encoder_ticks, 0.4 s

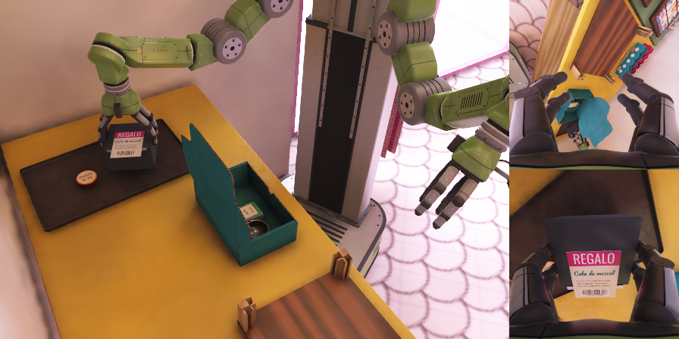R joints 24 -8 54 64 126 141 -24, 469 -366 95, 0 1 -100, -59 81 1, 114, tips 18 -65 148, 18 65 148, -18 65 148, -18 -65 148. L joints 49 -8 48 93 115 -163 -130, 450 395 252, 52 -29 -81, 85 8 52, 80, tips 18 48 147, 18 -47 147, -18 -47 147, -18 47 147. Torso joints 695. Base. Camera 1124 437 922, -61 -39 -69, -53 85 0
2318,1953,2661,2772,3480,3649,1772,114,18,-65,148,18,65,148,-18,65,148,-18,-65,148,2605,1962,2594,3111,3354,189,566,80,18,48,147,18,-47,147,-18,-47,147,-18,47,147,695,0,0,2048

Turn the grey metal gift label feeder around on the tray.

2317,1913,2719,2755,3481,3646,1573,99,18,-34,150,18,18,148,-18,18,149,-18,-18,148,2607,1961,2592,3113,3355,190,564,80,18,49,147,18,-47,147,-18,-47,147,-18,48,147,696,0,0,2048
